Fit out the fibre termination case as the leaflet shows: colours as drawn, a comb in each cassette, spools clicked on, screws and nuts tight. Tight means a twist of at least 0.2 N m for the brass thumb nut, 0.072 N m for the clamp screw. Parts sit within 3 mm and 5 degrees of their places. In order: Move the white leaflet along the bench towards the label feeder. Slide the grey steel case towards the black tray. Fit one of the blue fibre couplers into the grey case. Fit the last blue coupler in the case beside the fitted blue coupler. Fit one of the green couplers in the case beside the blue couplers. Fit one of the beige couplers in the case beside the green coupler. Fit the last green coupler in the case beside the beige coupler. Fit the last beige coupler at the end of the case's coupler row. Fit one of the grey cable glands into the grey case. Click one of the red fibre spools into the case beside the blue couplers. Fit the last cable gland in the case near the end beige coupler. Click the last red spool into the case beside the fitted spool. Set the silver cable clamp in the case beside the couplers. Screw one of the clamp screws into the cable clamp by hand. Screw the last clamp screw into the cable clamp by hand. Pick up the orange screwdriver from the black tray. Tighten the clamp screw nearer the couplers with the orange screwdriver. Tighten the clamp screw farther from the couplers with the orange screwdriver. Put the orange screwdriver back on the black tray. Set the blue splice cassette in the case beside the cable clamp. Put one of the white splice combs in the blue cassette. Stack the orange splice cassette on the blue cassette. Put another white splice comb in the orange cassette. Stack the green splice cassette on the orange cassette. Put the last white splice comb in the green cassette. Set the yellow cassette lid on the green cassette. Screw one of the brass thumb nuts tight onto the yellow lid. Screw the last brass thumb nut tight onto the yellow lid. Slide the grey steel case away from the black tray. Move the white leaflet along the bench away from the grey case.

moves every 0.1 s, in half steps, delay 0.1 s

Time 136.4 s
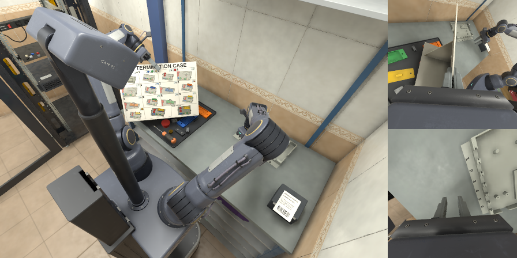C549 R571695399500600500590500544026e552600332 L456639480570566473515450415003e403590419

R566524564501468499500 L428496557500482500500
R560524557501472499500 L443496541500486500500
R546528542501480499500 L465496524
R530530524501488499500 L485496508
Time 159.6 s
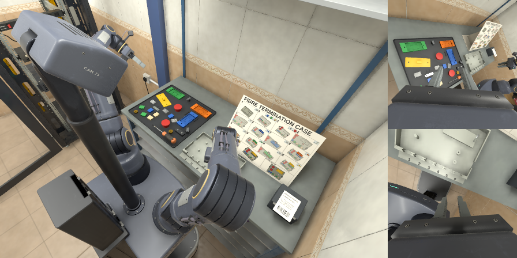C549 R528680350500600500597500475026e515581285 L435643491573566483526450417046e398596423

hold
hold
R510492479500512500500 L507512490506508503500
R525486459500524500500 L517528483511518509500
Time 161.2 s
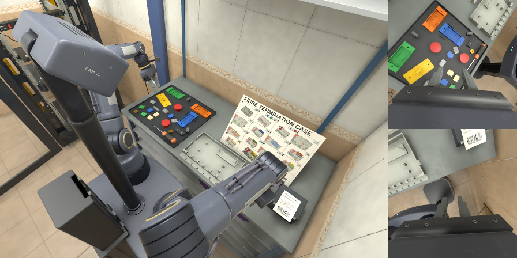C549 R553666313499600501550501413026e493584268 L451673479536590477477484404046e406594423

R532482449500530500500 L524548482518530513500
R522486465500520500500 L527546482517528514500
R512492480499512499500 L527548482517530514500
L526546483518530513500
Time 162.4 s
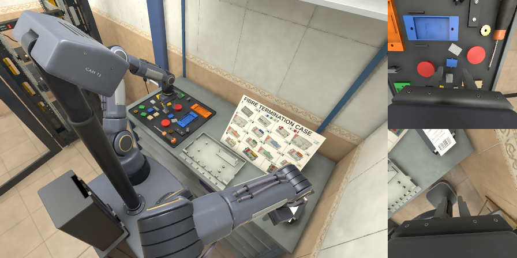C549 R561662302500600500528500404026e492583270 L468706470500600499427500432046e422598431

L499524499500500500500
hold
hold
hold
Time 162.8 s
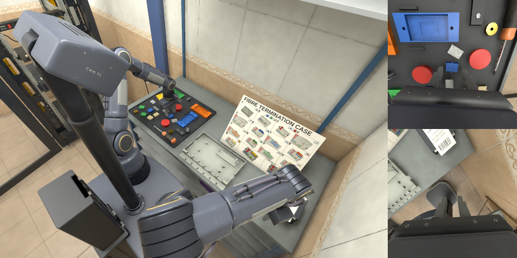C549 R561662302500600500528500404026e492583270 L468712470500600500426500433046e424601433

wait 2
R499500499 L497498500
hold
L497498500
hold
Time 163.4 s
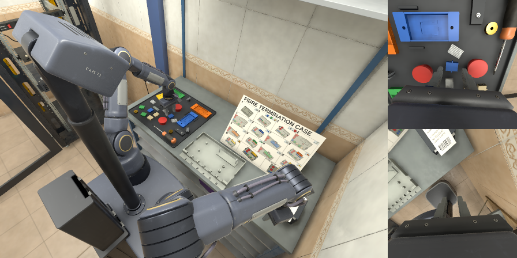C549 R561662302500600500528500404026e492583270 L468712470500600500426500433046e424601433

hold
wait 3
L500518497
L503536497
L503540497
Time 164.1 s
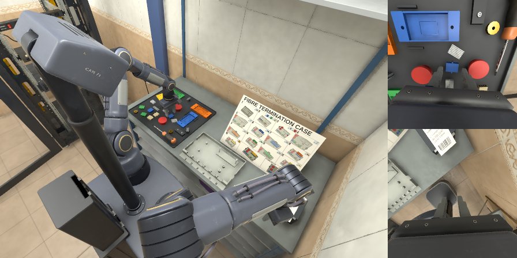C549 R561662302500600500528500404026e492583270 L468715470500600500426500433046e424601434

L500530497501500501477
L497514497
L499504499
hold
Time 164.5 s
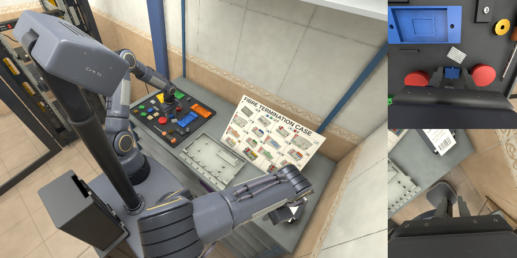C549 R561662302500600500528500404026e492583270 L468720470499600500426500433039e427604436

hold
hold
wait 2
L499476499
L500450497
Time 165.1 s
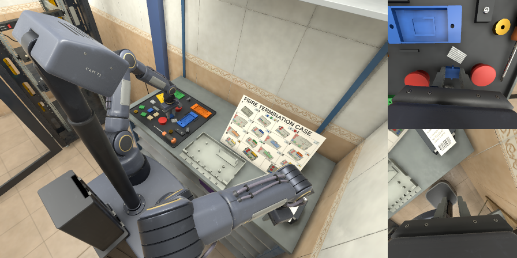C549 R561662302500600500528500404026e492583270 L468720470499600500426500433033e427605437

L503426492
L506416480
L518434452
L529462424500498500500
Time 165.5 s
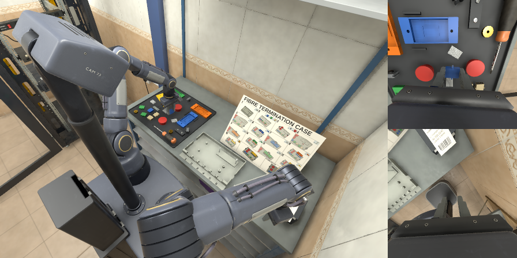C549 R561662302500600500528500404026e492583270 L469706468500600501426500433033e423597430

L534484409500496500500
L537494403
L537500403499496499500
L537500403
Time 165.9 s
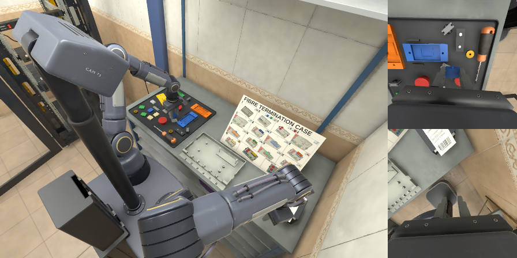C549 R561662302500600500528500404026e492583270 L476701450500600501427500431033e424592422

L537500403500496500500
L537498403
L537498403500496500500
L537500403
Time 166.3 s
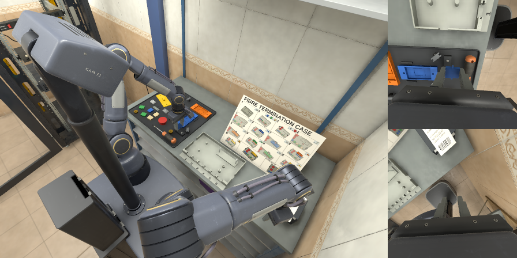C549 R561662302500600500528500404026e492583270 L485701429500600501429501429033e429589417

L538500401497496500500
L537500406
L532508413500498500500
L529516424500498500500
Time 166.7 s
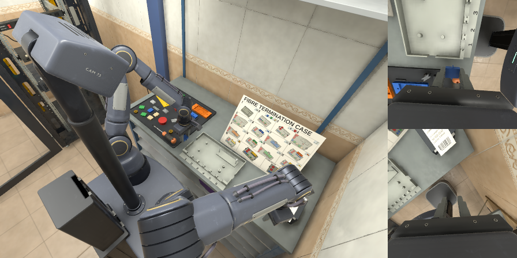C549 R561662302500600500528500404026e492583270 L493702408500600500431500427033e438588413

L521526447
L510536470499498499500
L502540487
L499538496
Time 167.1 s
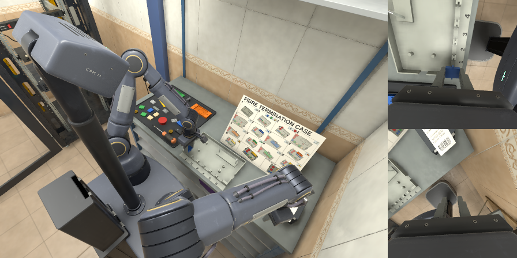C549 R561662302500600500528500404026e492583270 L498707396499600500432500426033e449590410

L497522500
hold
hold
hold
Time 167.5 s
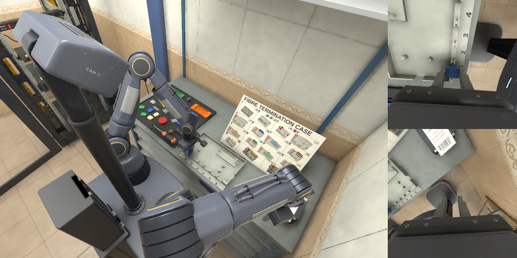C549 R561662302500600500528500404026e492583270 L498712395500600500432500426033e454592410

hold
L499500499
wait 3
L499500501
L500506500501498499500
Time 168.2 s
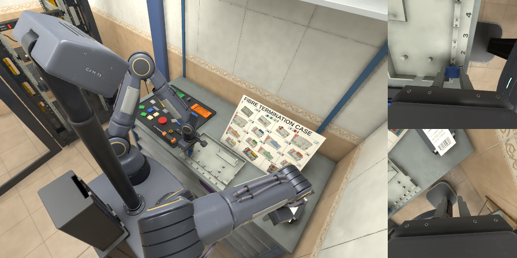C549 R561662302500600500528500404026e492583270 L498713395500600500432500426033e454592410

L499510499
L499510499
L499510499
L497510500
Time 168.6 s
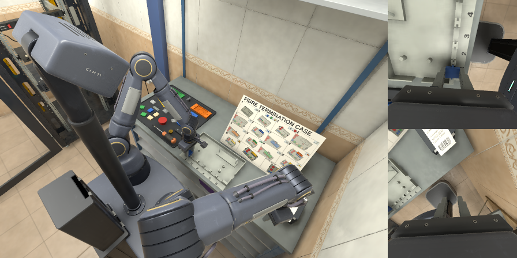C549 R561662302500600500528500404026e492583270 L499715395500600500433500426033e455593410

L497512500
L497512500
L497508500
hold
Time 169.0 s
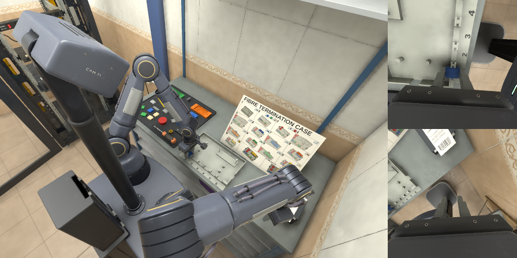C549 R561662302500600500528500404026e492583270 L499717395500600500433500426033e458594410

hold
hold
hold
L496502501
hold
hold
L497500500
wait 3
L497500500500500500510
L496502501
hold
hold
